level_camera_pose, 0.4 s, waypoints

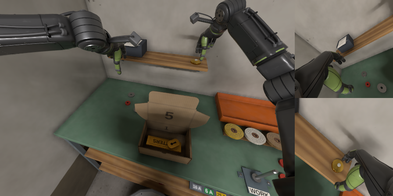R 272 239 575, 1 100 4, 16 -4 99, 70, tips 15 4 125, 24 89 125, 6 89 125, -10 40 66, -22 39 60. L -112 225 446, 1 95 30, -5 30 -95, 75, tips 15 -2 124, 24 -91 125, 6 -92 125, -10 -40 66, -21 -39 60. Base. Camera 594, 0 69 72, 100 0 0
R568560394501600504516496599070t500500500i500500500m500500500r500500500l500500500 L472556361501595530495530405075t500500500i500500500m500500500r500500500l500500500 B500500500

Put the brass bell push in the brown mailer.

Rl501500499 L472556361501595530495530405076t500501500i500499500 B500499507
